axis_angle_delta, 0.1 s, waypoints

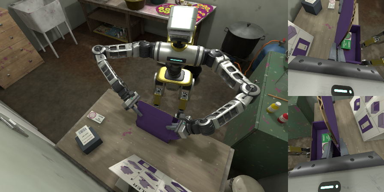R 441 -141 195, 31 73 -61, 95 -27 15, 22. L 500 32 212, -12 -76 -64, -95 28 -16, 2. Base. Camera 866 27 969, -57 -19 -80, -26 96 -5

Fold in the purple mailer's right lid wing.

right position: 0.9 -0.2 0.2; rotation: 0.41 -0.67 -0.61 0.4; gripper: 0.0
left position: 0.0 -0.2 0.1; rotation: 0.19 0.90 0.39 0.3; gripper: 0.0
base: 0.0 0.0 0.0
